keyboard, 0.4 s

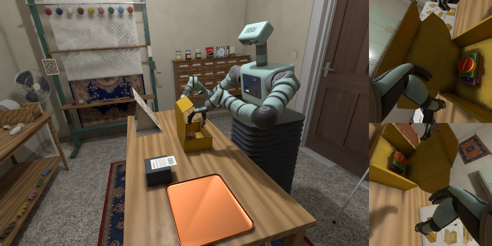R -44 417 1280, -30 95 4, -51 -13 -85, 61, tips 13 3 104, 18 76 105, 4 76 105. L 42 417 959, -25 95 -19, 92 17 -35, 60, tips 13 -3 104, 18 -76 105, 3 -76 105. Base. Camera 576, -2 39 92, 100 6 0

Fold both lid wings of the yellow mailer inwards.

R> a3 r8 s10 i3 q14 j8 x4 thumb 0 2 0 L> a6 r8 s10 k7 e15 j5 x3 thumb 0 -2 0 middle 0 2 1
